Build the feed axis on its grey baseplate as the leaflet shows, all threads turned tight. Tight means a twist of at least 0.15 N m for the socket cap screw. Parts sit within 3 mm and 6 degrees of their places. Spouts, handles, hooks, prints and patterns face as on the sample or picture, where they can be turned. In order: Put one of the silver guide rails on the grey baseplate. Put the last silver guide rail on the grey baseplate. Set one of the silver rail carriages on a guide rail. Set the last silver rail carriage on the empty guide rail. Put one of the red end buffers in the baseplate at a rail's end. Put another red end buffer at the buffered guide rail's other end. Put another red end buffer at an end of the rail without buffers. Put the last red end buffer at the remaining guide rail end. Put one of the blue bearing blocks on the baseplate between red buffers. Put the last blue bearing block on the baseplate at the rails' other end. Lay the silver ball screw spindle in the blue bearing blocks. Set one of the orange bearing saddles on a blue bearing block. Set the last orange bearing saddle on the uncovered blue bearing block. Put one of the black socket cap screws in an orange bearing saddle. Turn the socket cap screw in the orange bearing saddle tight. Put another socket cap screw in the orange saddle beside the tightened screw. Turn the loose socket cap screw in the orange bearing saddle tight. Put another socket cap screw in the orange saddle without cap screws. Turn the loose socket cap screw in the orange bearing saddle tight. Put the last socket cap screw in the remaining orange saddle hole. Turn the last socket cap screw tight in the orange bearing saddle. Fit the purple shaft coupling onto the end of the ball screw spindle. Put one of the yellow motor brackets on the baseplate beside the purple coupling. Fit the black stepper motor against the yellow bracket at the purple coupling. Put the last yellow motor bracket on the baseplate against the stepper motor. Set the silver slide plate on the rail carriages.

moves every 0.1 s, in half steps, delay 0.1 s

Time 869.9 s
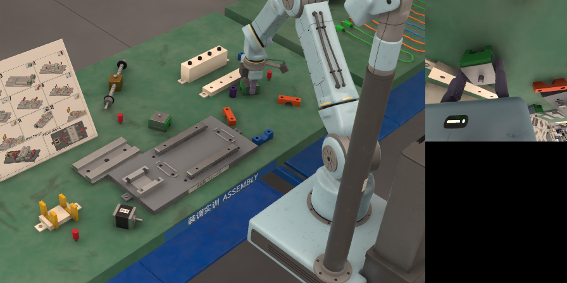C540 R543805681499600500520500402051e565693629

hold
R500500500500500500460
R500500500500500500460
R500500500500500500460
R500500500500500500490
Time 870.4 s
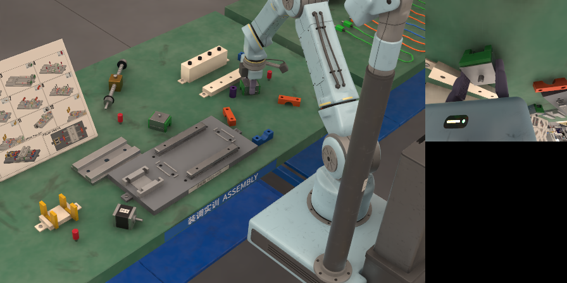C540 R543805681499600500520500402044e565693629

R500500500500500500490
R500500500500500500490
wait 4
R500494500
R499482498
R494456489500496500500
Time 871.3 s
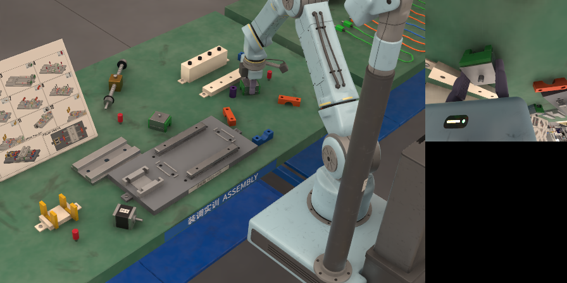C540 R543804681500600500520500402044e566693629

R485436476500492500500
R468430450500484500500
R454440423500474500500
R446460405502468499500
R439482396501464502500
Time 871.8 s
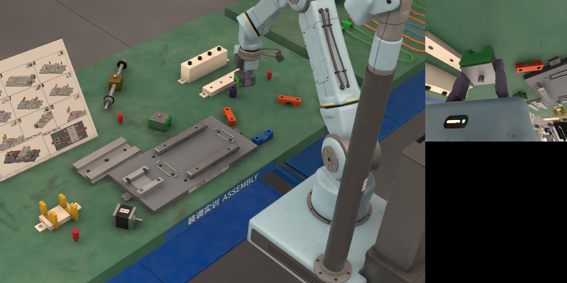C540 R535789668500600500535500406044e565680614

R439498396500464500500
R440506396500466500500
R442524401500468500500
R453540419500472500500
R468544445500482500500
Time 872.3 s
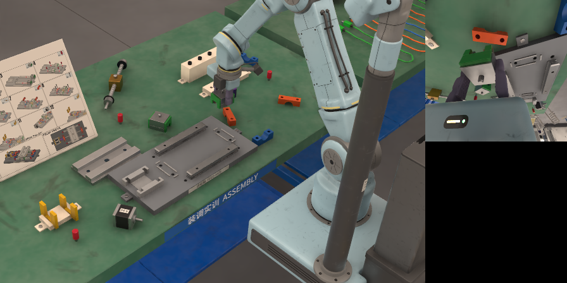C540 R519792640500600500564500423044e557677605

R484536472501492502500e469514502
R494520487e481510500
R494506494
R497498497500500500500
R497496499
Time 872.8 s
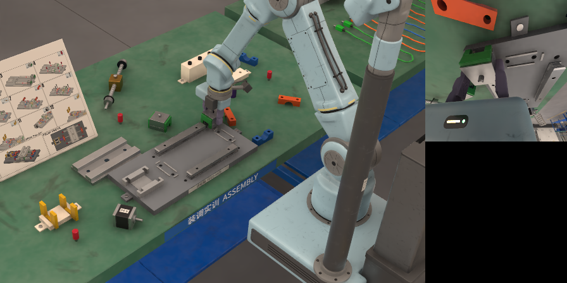C540 R515799633499600500568500427044e553680605

hold
R499496498501500502500
R500498500
R500498500
hold
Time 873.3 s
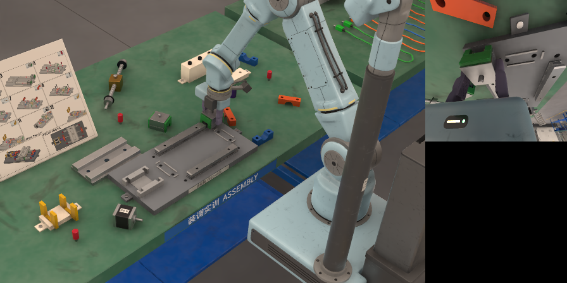C540 R515799633499600500568500427044e553680605

R497498497
R494498496503500501500
R494498494
R493498492
R493498492
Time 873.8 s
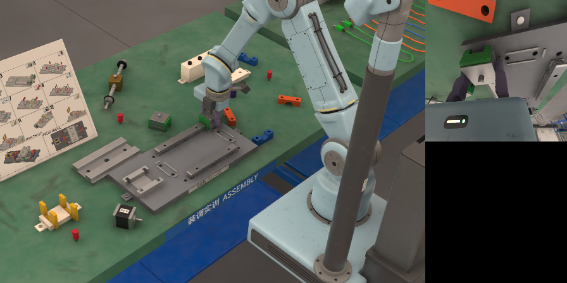C540 R513799631499600500568501427044e552679604

R493498492
R493498492500500500500
R494498494
R495498498
hold
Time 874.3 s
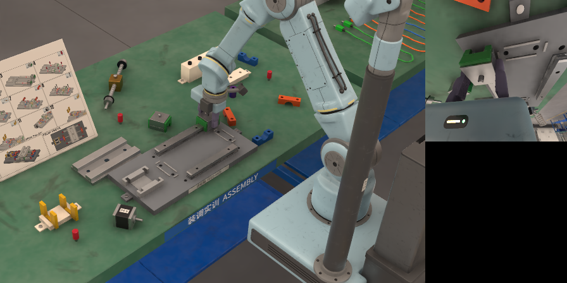C540 R512799630499600500568501427044e550680603

R500498500
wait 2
R497498497
R492498494
R485498486
R475498477
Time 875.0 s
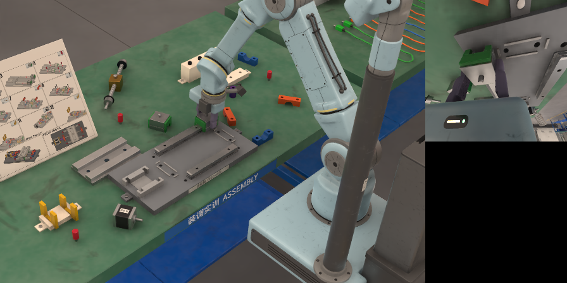C540 R510799628499600500568501427044e549680602

R469498471
R465498468
R465498468
R465498468
R465498468
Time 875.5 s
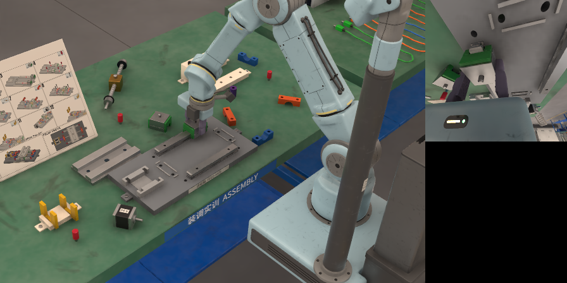C540 R502799620499600500568501427044e545680598

R467498467
R469498471
R472498474
R481498481500500500500
R490498491
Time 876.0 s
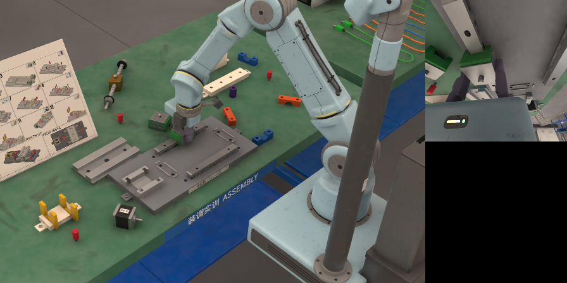C540 R494799612499600500568501427044e540681593

hold
hold
hold
R500500500500500500510
R500500500500500500507
hold
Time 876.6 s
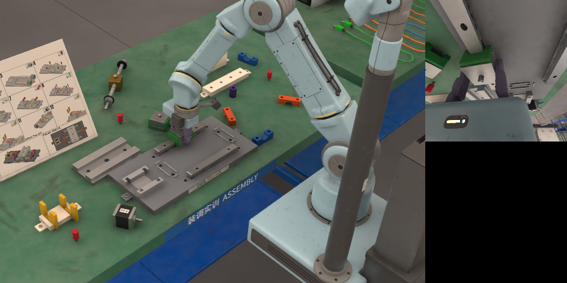C540 R493799611499600500568501427051e539682593

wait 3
R502500499
R503496497
R501480497
R499462498500502500500
R497442503500506500500
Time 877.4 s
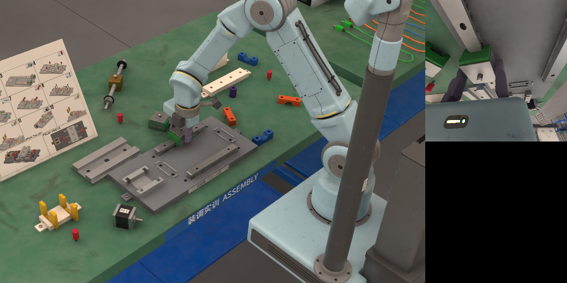C540 R493796611499600500568501427051e541679591

R489430510500516500500
R476446523500536500500
R462468537498554501500
R454486544497566499500
R451496549499574498500
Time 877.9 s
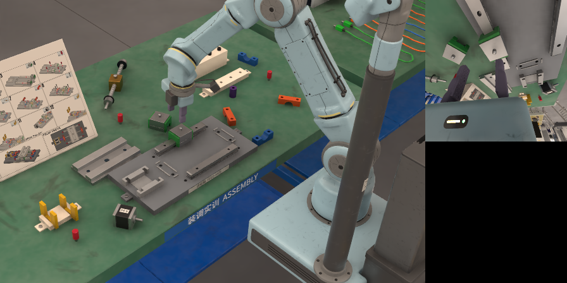C540 R487782617499600500541500409051e542678589

R449506547500576500500e447536499
R451512547500574500500
R453528542500568500500
R462544537500556500500
R476538523500534500500
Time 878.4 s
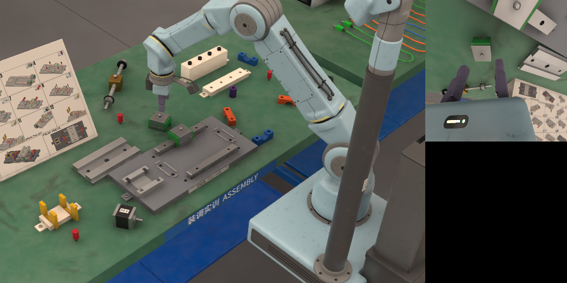C540 R473787630500600500473500404051e527690591

R489524510500516500500
R497512503
hold
R502500499501500502500
hold
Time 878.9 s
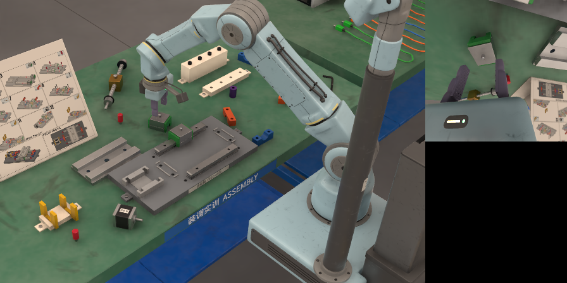C540 R471792632500600500462500408051e525693592

R500500500500500500500
hold
hold
R500502500
R500506500
R500516500
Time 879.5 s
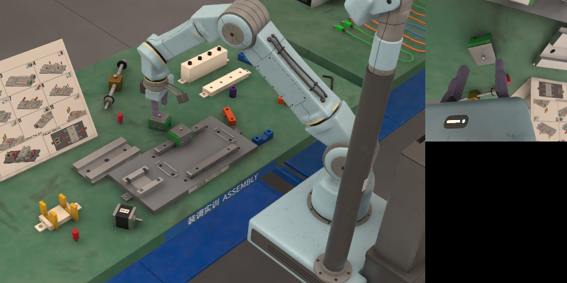C540 R471792632499600500462500408051e525693592

R501528502
R501538502
R500542500
R501538502
R501532504
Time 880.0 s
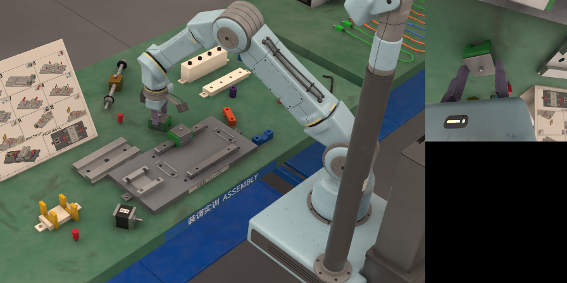C540 R471802632499600500462499408051e522698594

R501520504
R501508502
hold
R500502500
R500502500502498499460
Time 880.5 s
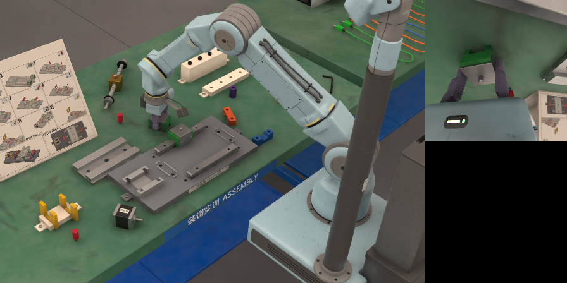C540 R471805633499600500462499408051e521699595

R500500500500498500460
R500500500500500500460
R500500500500502500490
R500500500500500500490
R500500500500500500490
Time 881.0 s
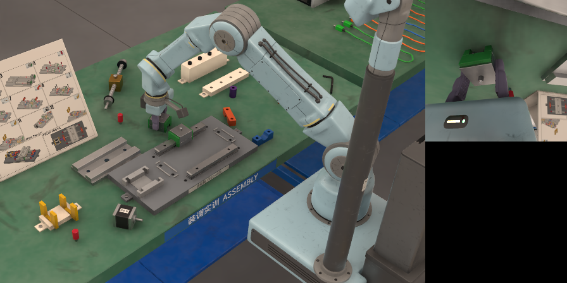C540 R471805633499600500462500407044e521699595

hold
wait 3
R500492500
R502480499
R513452495500494500500
R534426488500484500500
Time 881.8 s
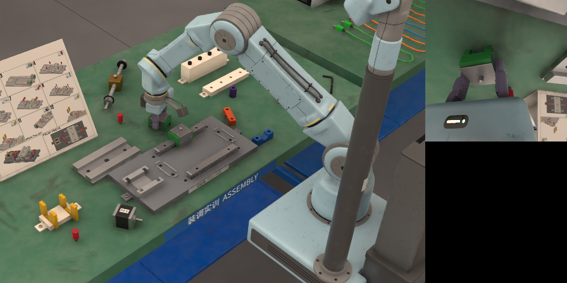C540 R471803633499600500462500407044e522698595

R565412475500466500500
R596418465500450500500
R615442460502442499500
R620468456502440499500
R623486453500438500500
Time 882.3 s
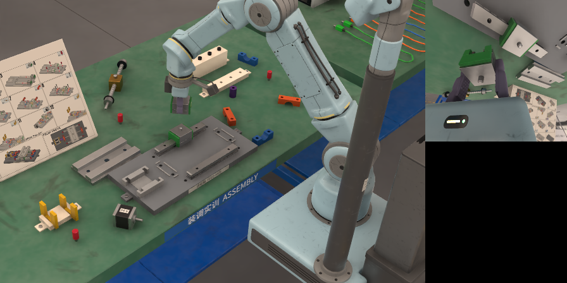C540 R495783624499600500503500400044e547675588

R624494455500438500500
R622500455500438500500
R618506457500440500500
R601522463500450500500
R577540471500462500500
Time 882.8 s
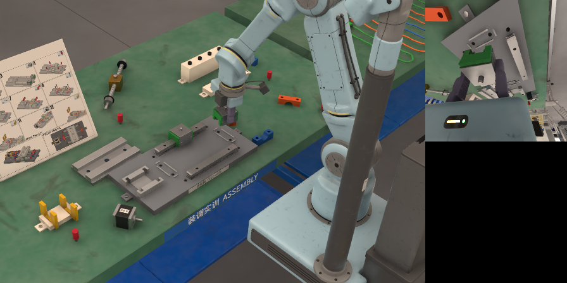C540 R525783613498600500553501415044e566666584

R545538482500476500500
R519524493
R504510499
hold
hold
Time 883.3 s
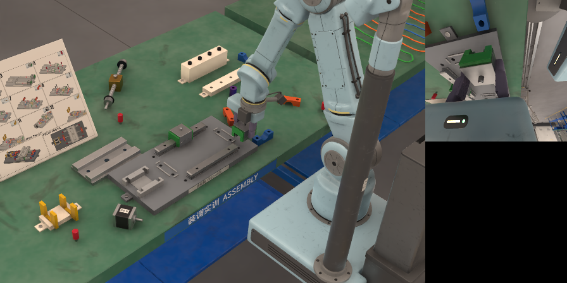C540 R537791609498600499568501427044e567666587

hold
R501500502
R501502502
R501506502502500499500
R500506500
R500506500
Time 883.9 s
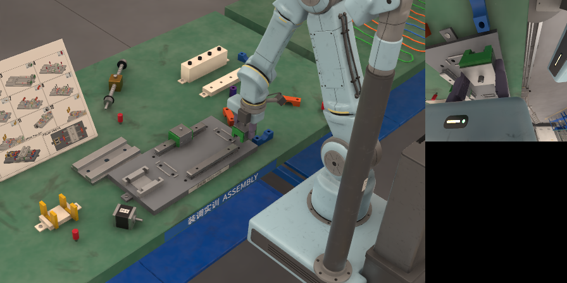C540 R537792609499600500568501427044e566667587

R500506500
R500506500
R500506500
R500508500
R500508500
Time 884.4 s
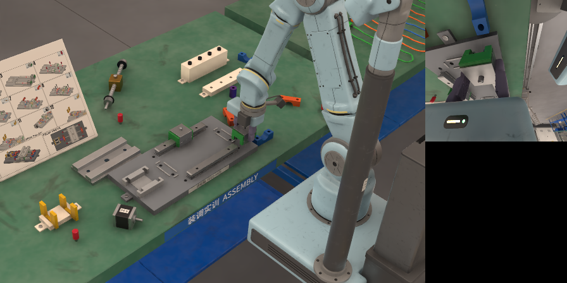C540 R537794609499600500568501427044e563668589

R500506500
R500506500
R500508500
R500508500
R500508500
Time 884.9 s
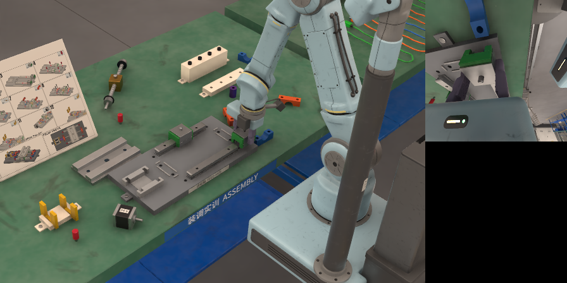C540 R537797609499600500568501427044e561669591

R500506500
R500506500
hold
R497500497
R494498494
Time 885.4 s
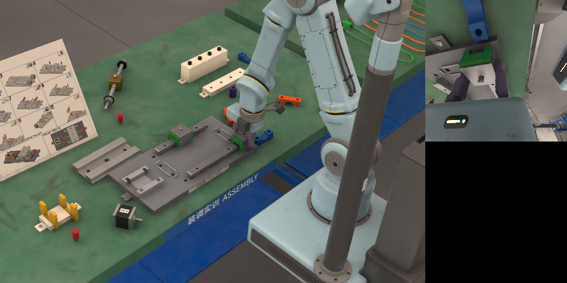C540 R537799609499600500568501427044e560670592

R493498492
R493498492
R494498494
R492498494
R494498494
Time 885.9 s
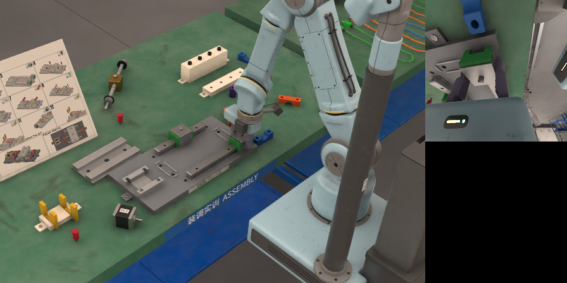C540 R535799607499600500568501427044e558670591

hold
R500498500
hold
hold
R497498497
R494498494
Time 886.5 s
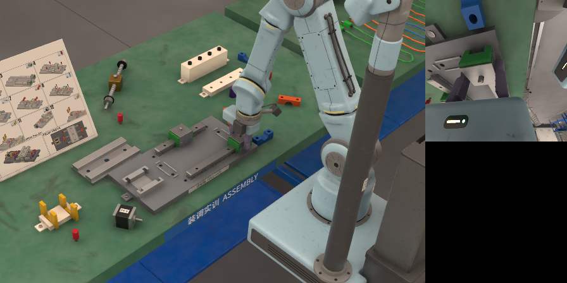C540 R534799607499600500568501427044e558670591

R485498486
R475498477
R469498471
R465498468
R465498468
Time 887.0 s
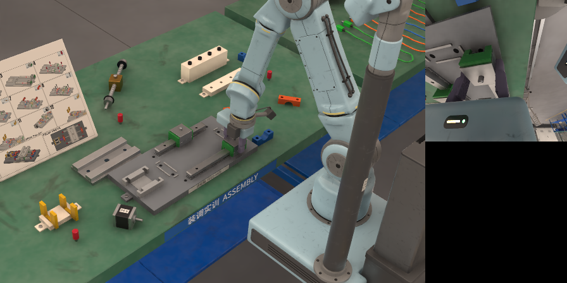C540 R528799601499600500568501427044e553671586

R465498468
R465498468
R465498468
R469498471
R472498474500500500500
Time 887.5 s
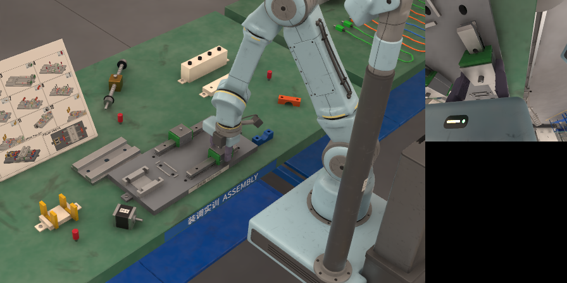C540 R519799593499600500568501427044e549672581

R481498483
R491498493
R497498497
hold
hold
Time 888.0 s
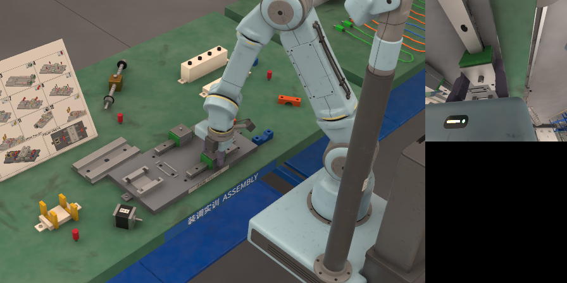C540 R515799588499600500568500427044e546672578

hold
R500500500500500500510
R500500500500500500507
hold
hold
hold
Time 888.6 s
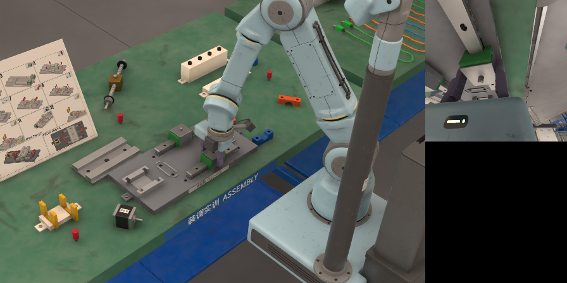C540 R515799588499600500568500427051e546672578

hold
R502500499
R501496497e503496490
R501482497e516490486
R502464499e533480484
R505444507
R507434519500500500471
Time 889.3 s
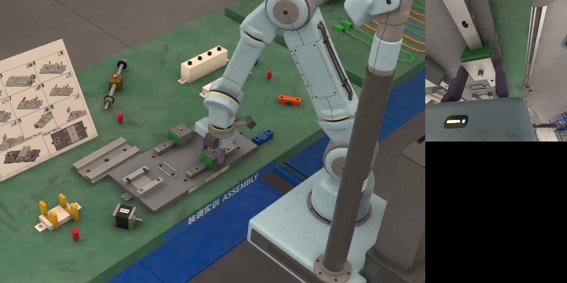C540 R515795588499600500568501427051e550670576

R519442548
R532462580
R539484601
R545494611
R548500615
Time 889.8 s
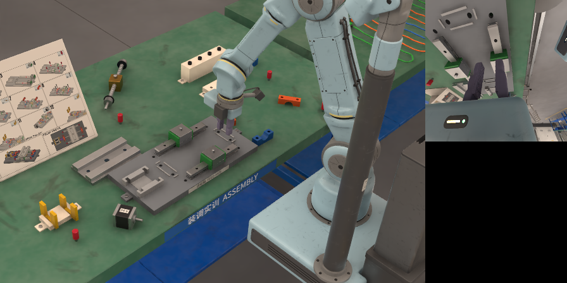C540 R523782608499600500568501427022e565665581

R546500615500500500500
R544500616
R547500617
R546500615
R546500615
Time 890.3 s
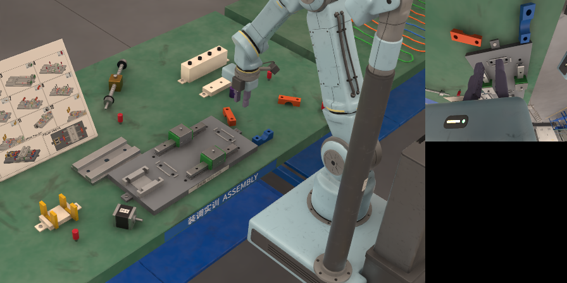C540 R536782640499600500568500427022e568670598

R546500615
R546500613
R547500617e510536564
R547502617
R546510613
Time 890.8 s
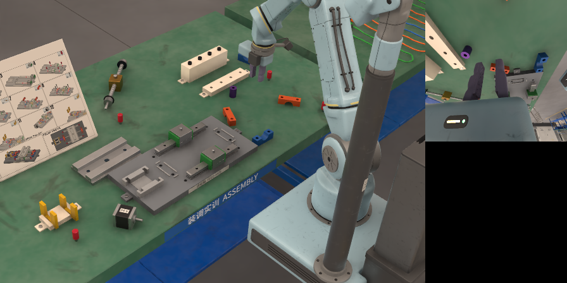C540 R549782673499600500568500427022e572679616

R546522613
R539540601
R532552580
R519542548
R509526525
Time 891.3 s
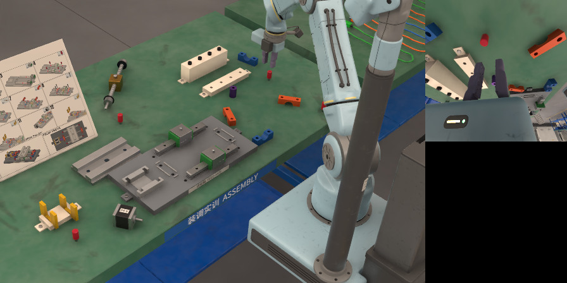C540 R560792699499600500568500427022e576695634

R500510506
hold
hold
hold
R500504500
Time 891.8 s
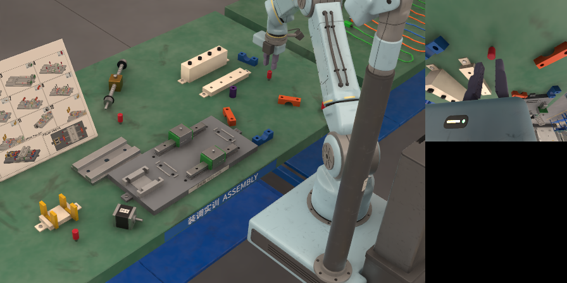C540 R560794701499600500568501427022e576696635

R500508500
R500518500
R500528500
R500534500
R501532502
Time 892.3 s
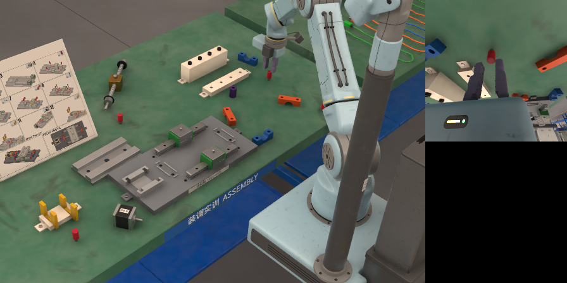C540 R560799701499600500568501427022e575699637

R499522503
R497512503
hold
R500500500
R500500500501500497478
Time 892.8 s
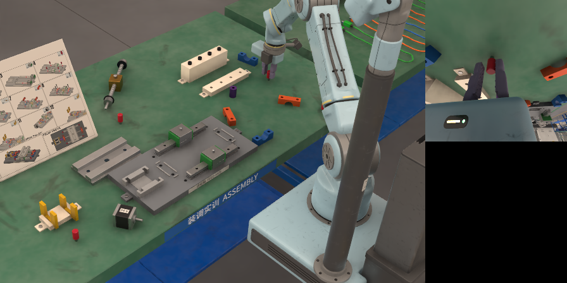C540 R560803701499600500568501427022e575701638

hold
R500500500500500500500
hold
hold
hold
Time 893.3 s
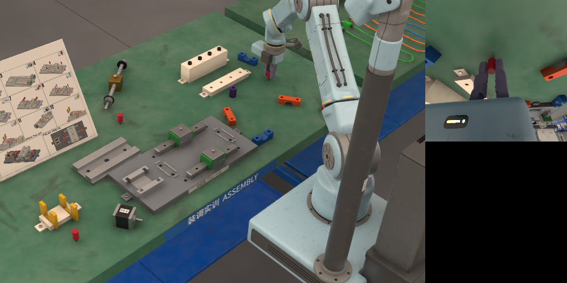C540 R560803701500600500568500427014e575700638

hold
hold
R497492499
R494480494
R480460473
R463444449
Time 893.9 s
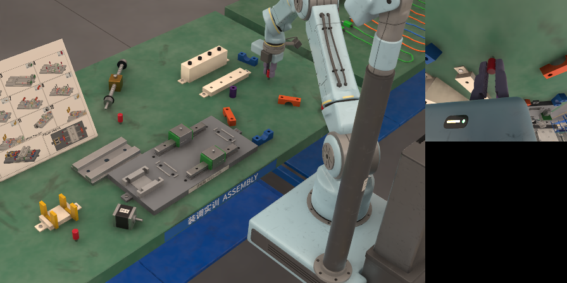C540 R559801701500600500568500427013e575699637

R444446424e469440437
R430460408e462444433
R425478399e462454435
R425492399e463464441
R425500401e464472445
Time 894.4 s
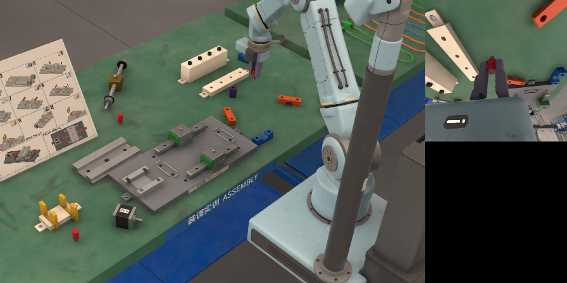C540 R543789680500600501568501427013e567685621

R426500403e465476447
R428500402e465478447
R425500401e465482447
R425500401e465486447
R431504405e464490451
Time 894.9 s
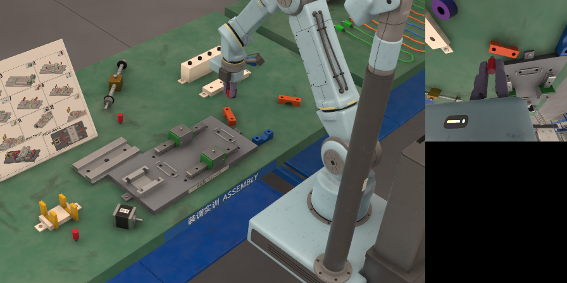C540 R521789649500600501568500427013e555678603

R441518421499500503500e463500466
R452534436
R475534464
R489524487
R497512497
